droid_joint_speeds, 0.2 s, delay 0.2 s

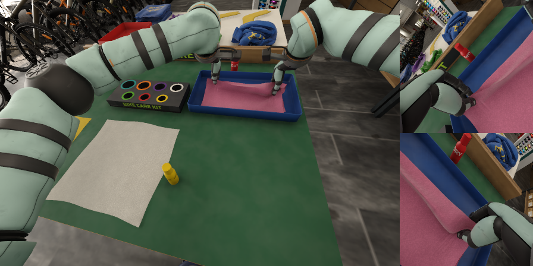R joints 115 43 -83 63 -120 87 -158, 711 -99 29, -27 0 -96, 96 0 -27, 0, tips 14 38 102, 19 46 105, 6 45 104. L joints 109 46 -70 77 92 -91 83, 715 94 56, -5 0 -100, -100 0 5, 0, tips 15 -37 102, 18 -48 105, 4 -47 104. Torso joints 82. Base. Camera 273 21 358, 58 20 -79, 21 -97 -9

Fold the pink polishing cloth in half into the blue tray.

[0.00, -0.11, -0.02, -0.25, 0.06, 0.03, -0.17, 1.00, 0.000, 0.000, 0.000, -0.002, -0.005, 0.000, 0.001, -0.006, -0.003, -0.04, -0.14, 0.02, -0.31, -0.08, 0.13, -0.22, 1.00, 0.000, 0.000, 0.000, 0.000, 0.000, 0.000, 0.000, 0.000, 0.000, 0.000, 0.000, 0.000, 0.00]
